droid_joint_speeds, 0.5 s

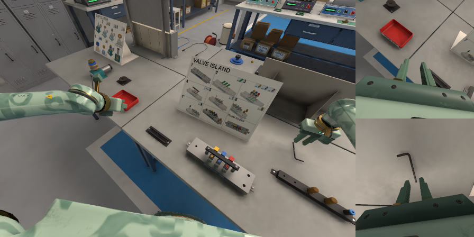R joints 48 44 -29 54 84 -105 41, 517 -507 53, 0 0 -100, 25 97 0, 24. L joints 87 71 -103 123 53 -65 -90, 502 320 177, 64 1 -77, 0 -100 -1, 30. Torso joints 351. Base. Camera 136 11 601, 61 9 -78, 15 -99 0

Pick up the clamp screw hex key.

[0.03, -0.12, -0.03, -0.30, -0.17, 0.27, -0.25, 0.78, 0.00, 0.00, 0.00, 0.00, 0.00, 0.00, 0.00, 0.72, 0.000, 0.000, 0.000, 0.000]
